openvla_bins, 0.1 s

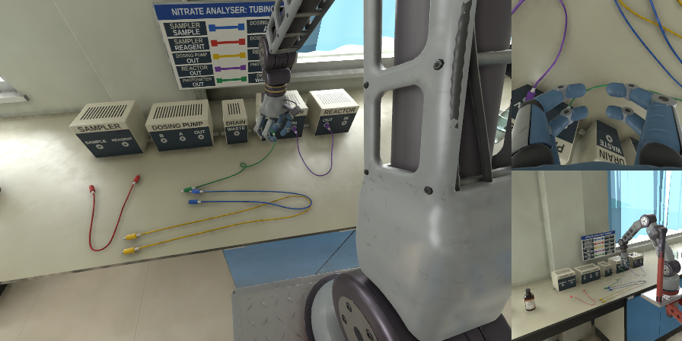R 63 -116 656, 4 70 71, -73 51 -46, 26, tips 19 -21 130, 18 21 131, -18 21 131, -18 -21 131. Base. Head -9 49. Camera 538, 0 -66 -75

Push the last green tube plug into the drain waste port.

113 136 121 128 114 111 53 128 128 128 128 128 128 128 128 128 128 128 128 128 128 128 128 128
